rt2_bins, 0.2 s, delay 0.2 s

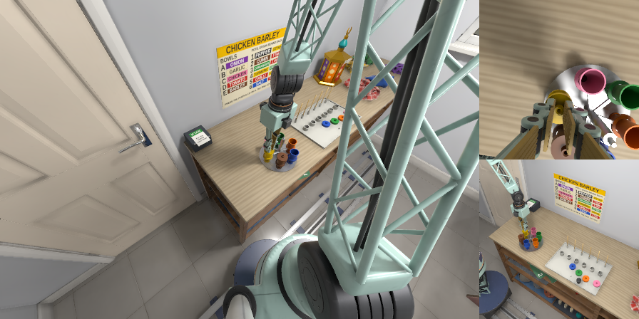R 554 20 126, 0 0 -100, 57 -82 0, 15. Base. Camera 52 205 736, 58 -4 -81, -7 -100 0

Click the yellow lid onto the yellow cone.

0 128 128 123 128 128 128 244 128 128 128
